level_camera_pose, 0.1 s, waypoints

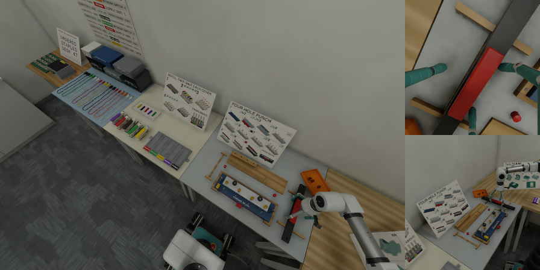R 516 1020 134, 0 100 0, -84 0 55, 104, tips 0 -58 200, 51 29 200, -51 29 200. Base. Camera 1043, -1 85 53, 100 1 0
R629755283500600500416500555104t500500500i500500500m500500500 B500500500

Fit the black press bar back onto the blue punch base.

R629755283500600500416500555098t500511500i494497500m506497500
